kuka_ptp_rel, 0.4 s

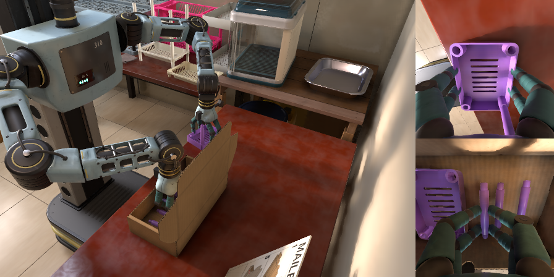R joints 65 32 -77 87 69 -88 143, 499 -129 645, 0 0 -100, 1 -100 0, 6, tips 19 -11 129, 19 11 130, -19 12 130, -19 -11 130. L joints 76 62 -99 115 75 -73 -140, 404 239 633, 0 -1 -100, 96 -26 0, 83, tips 19 49 131, 19 -50 132, -19 -50 131, -19 49 132. Torso joints 501. Base. Camera 868 -600 1352, -38 70 -61, 87 49 2

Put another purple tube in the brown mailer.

R: PTP_REL {A1 -1.65, A2 -0.64, A3 -0.69, A4 -1.66, A5 -1.38, A6 2.02, A7 -0.62}
R: GRIP(0.0)
R: SET_thumb({thumb_x 0.0, thumb_y -28.2, thumb_z 16.1})
R: SET_index({index_x 0.0, index_y 42.5, index_z 33.6})
R: SET_middle({middle_x 0.0, middle_y 42.1, middle_z 33.0})
R: SET_ring({ring_x 0.0, ring_y -42.0, ring_z 33.9})
L: GRIP(67.7)
